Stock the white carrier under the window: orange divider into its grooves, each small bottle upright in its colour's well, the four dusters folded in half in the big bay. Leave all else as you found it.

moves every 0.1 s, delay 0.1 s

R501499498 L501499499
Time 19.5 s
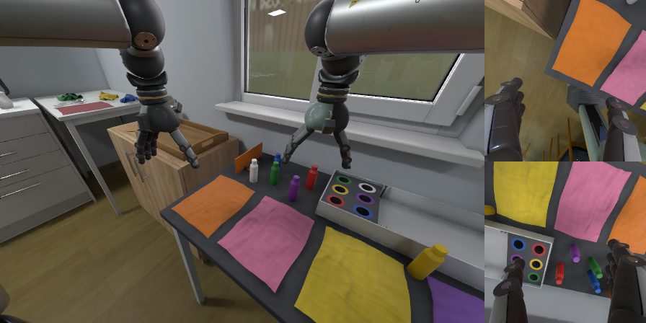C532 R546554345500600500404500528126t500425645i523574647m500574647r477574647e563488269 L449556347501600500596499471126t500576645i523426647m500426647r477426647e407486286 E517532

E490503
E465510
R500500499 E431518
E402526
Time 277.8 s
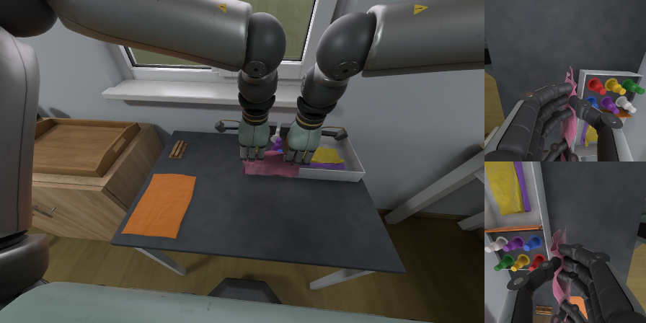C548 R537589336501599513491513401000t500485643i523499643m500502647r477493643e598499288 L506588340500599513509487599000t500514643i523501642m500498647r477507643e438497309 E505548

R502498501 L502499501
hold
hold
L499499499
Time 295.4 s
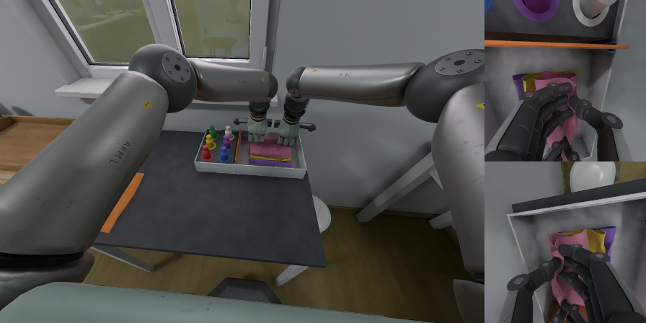C548 R543622390502598522486522403000t500485643i523499643m500502647r477492643e576527312 L512622396503598522514478597000t500514643i523501642m500498647r477508643e468528319 E505548

R501507508502501499500t500514494e491511505 L501507509
R500507507502501500500 L500507507502501500500
R500505506502501500500 L500506506502501500500e508509499
R500505504 L500505505
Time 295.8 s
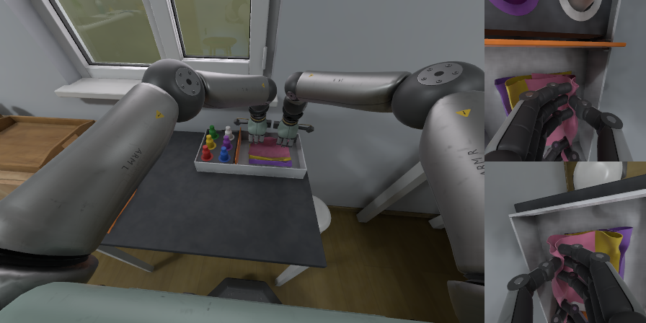C548 R543625394503597524485524404000t500485643i523499643m500502647r477492643e574531313 L513625400504597524515475596000t500514643i523501642m500498647r477508643e470531319 E505548

R500503503 L500503503501500500500
R500502502501501500500 L499502502
L499500501501500499500
hold
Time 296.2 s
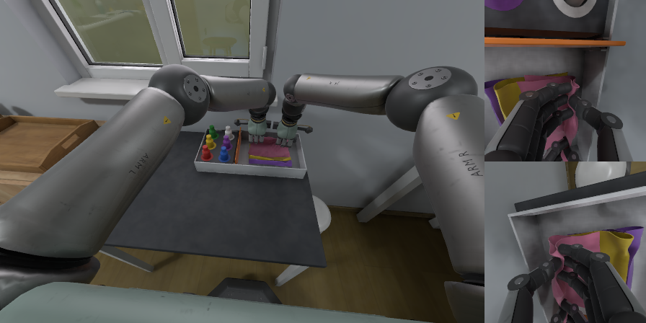C548 R543627395504597525484525405000t500485643i523499643m500502647r477492643e573532313 L513626402504597525515475595000t500514643i523501642m500498647r477508643e471533319 E505548

R500499499 L499499499
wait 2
Lt500486494i500500501r500501499
Rt500509496i500505501m500494496r500505501 Lt500491496i500495502m500505496r500494501
Rt500501500i500514503m500507499r500517503 Lt500500501i500486504m500492499r500483503
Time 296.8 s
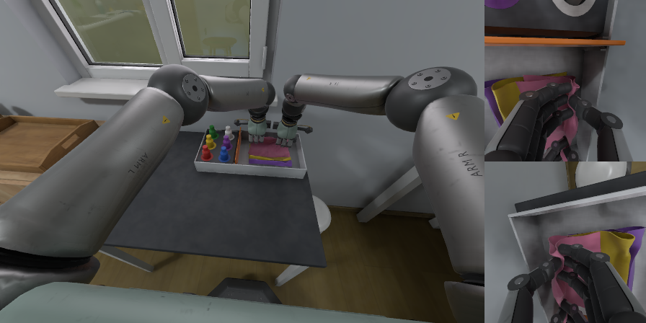C548 R544627395504597525484525405000t500485643i523499643m500502647r477492643e573532314 L513626402504597525515474595000t500514643i523500642m500498647r477508643e471533319 E505548

Rt500494502i500520504m500515500r500527504 Lt500507502i500481504m500485499r500474504
Rt500491503i500517503m500517500r500523503 Lt500509503i500484503m500483500
Rt500492502r500516501 Lr500485501
Rm500507500r500507500 Lm500493501r500493501
